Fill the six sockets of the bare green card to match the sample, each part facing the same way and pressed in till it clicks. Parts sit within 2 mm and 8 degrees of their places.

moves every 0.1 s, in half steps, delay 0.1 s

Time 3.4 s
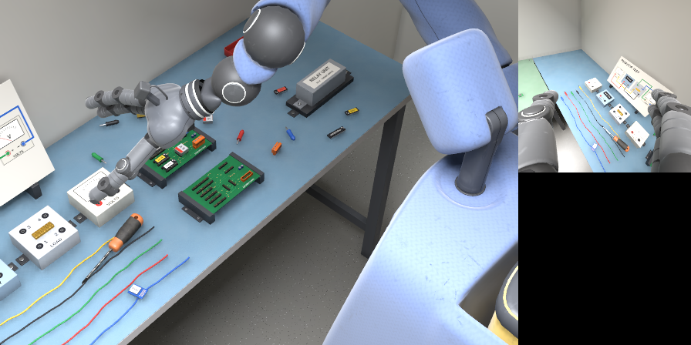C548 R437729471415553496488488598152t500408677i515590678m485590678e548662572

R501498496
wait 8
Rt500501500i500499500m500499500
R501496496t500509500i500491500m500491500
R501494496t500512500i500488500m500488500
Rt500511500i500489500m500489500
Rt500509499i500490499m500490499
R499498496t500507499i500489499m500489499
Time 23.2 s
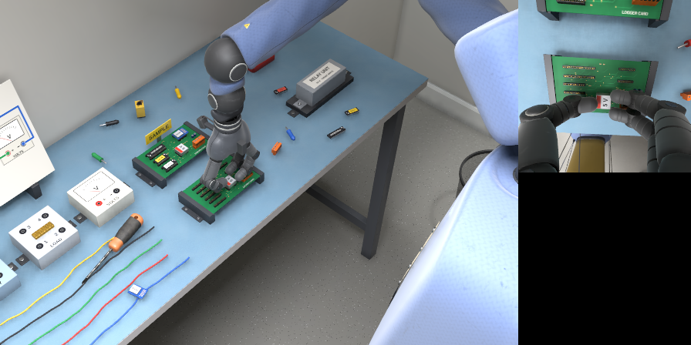C548 R485834549500600500567500575018t500478659i515518661m485518660e571701594

R500504498
R500504498
R500498498
hold
hold
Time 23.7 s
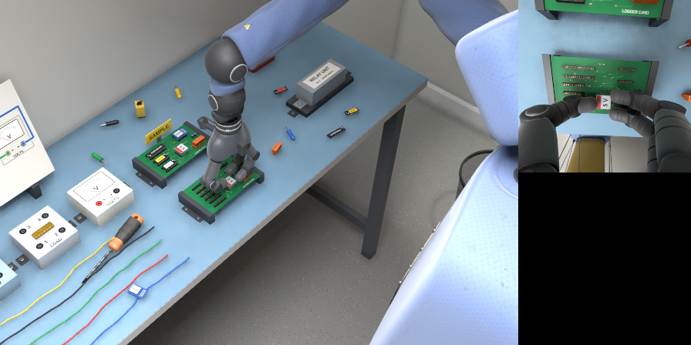C548 R485835549500600500567500575018t500478659i515518661m485518661e571701594

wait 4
R501502496
R501508496
R500512498
R500516498
R502520498t500510495i500493498
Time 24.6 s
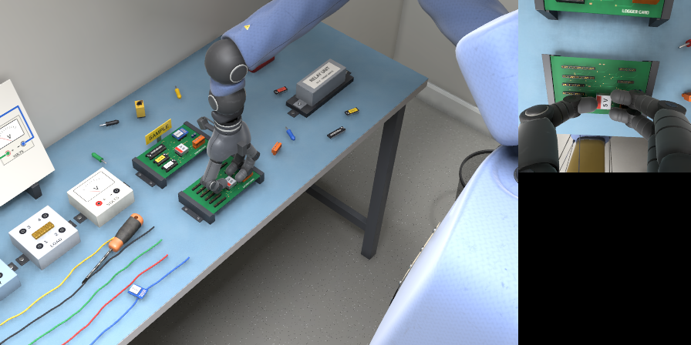C548 R485835549500600500567500575018t500478659i515518661m485518660e571701594

R502524498t500509496i500491496m500492497
R502526498
R500530498
R500534498
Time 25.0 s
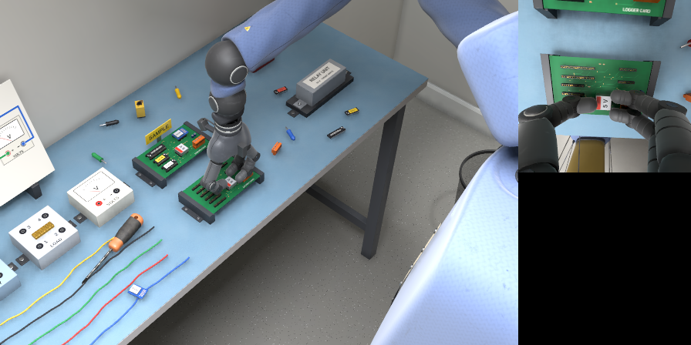C548 R485836549500600500567500575018t500477657i515518660m485518659e571702594

R500498498500500500500
hold
hold
hold
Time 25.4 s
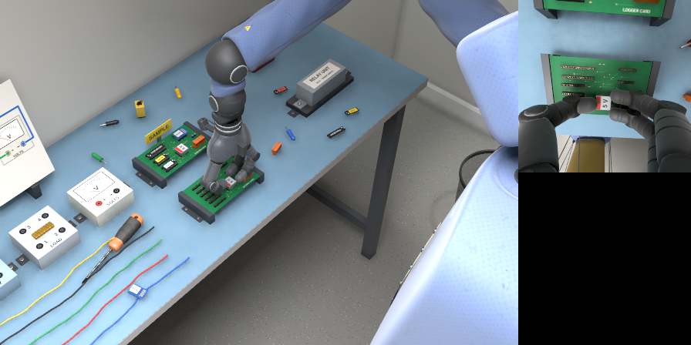C548 R485836549500600500566500575018t500477658i515518660m485518659e571702594

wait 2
R500500498t500506498i500495498m500495499
R500498498t500501500i500499500m500499500
Rt500499500i500501500m500501500
R501498496t500497500i500503500m500503500
Rt500496500i500505500m500504500
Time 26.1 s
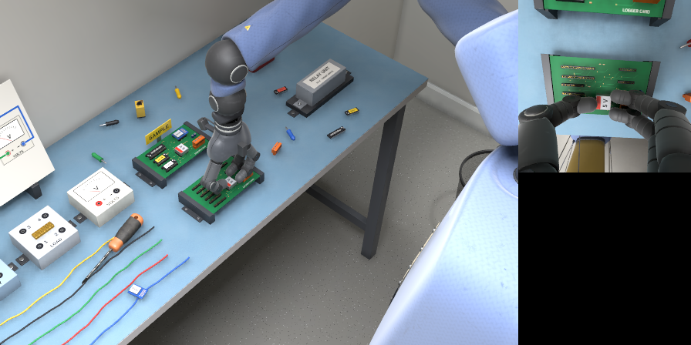C548 R485835549500600500566500575019t500477658i515518661m485518660e571702594

R500494498t500496500i500505500m500505500
R502480500499502504500t500498500i500505500m500504500
R502464502499504510500m500503500
R504452513497506522500t500501500
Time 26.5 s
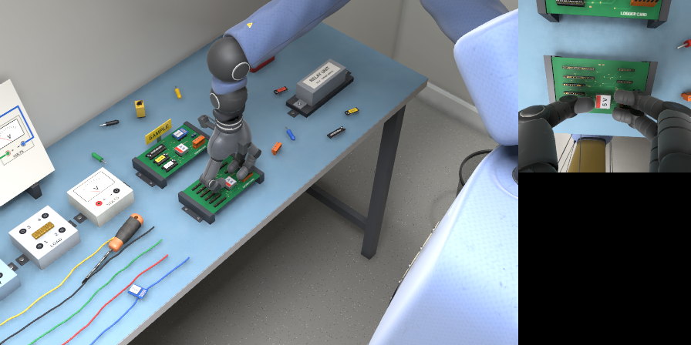C548 R485833549498600499567502574028t500473658i515524661m485523660e573701595

R505446523498508534500t500501500m500501500
R506450529495510542500
R506460533494512546500
R505468537494514548500e658542529
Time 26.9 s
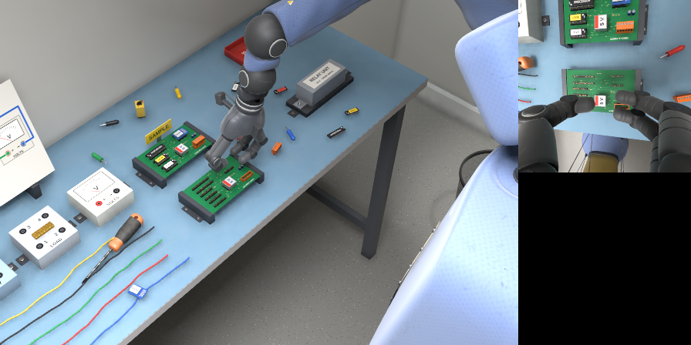C548 R485822556469595498569524568029t500474658i515525661m485524660e603703604

R505472541494514548500
R504474545494516548500
R505476551494518546500
R506478563494522544500
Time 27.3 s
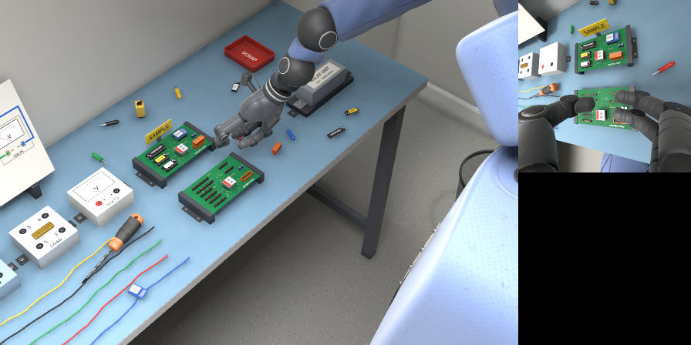C548 R485817564442582499565546560029t500474659i515525661m485524660e626711606

R504478577495526542500
R504480595492530531500e590536490
R502482611489534519500
R499490617489536511500
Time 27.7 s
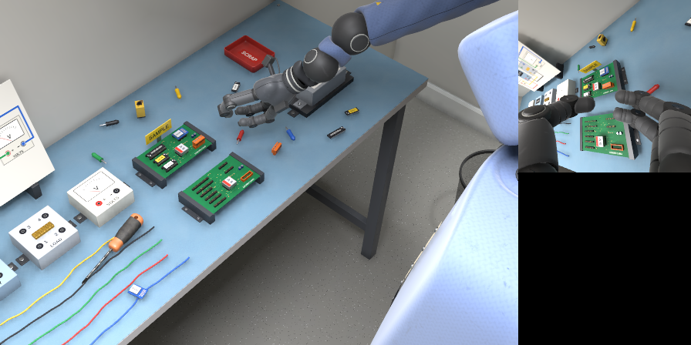C548 R486811587425565511563566541029t500474659i515525661m485524660e651721604

R499498615487536506500
R499504615486536502500e498500502
R500510609485536494500
R496512592482530480500
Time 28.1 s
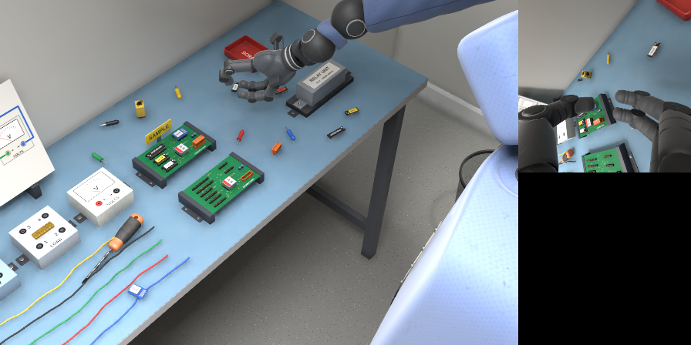C548 R486813609427565521569570519029t500474659i515525661m485524660e653721604

R494512574482526467500
R493512558481522461500
R494512548479518459500
R497514542479516457500
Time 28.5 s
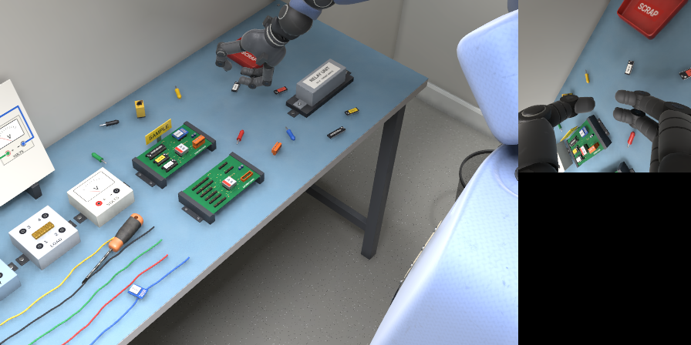C548 R485817625448583521584554496029t500474659i515525661m485525660e638716606

R495518538480514455500e359468496
R494522533480514455500e348474488
R494526531479512457500
R497532526481510459500
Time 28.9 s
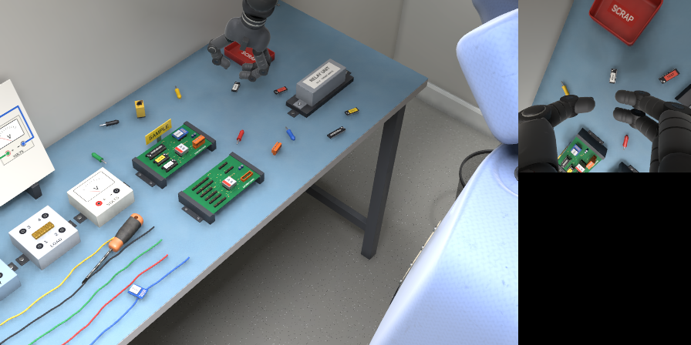C548 R485823634478597510595524481029t500474658i515525661m485525660e611710605

R495536520485508464500
R497534510491506477500
R498526500496502487500
R502512498
